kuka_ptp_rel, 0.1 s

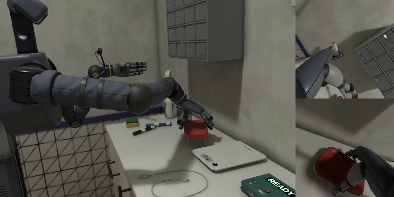R joints 79 22 -87 77 42 -78 83, 678 -108 916, 3 2 -100, 93 -37 2, 96, tips 15 -15 121, 21 105 124, 4 110 124, -13 110 120, -27 105 102. L joints 16 21 -8 144 3 -67 114, 522 178 1175, 74 -67 2, -67 -74 4, 96, tips 15 12 123, 21 -106 124, 4 -106 125, -13 -107 122, -28 -104 102. Torso joints 691. Camera 202 -1037 1300, 27 93 -23, 95 -29 -7

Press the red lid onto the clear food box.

R: SET_thumb({thumb_x 1.0, thumb_y -0.2, thumb_z -0.1})
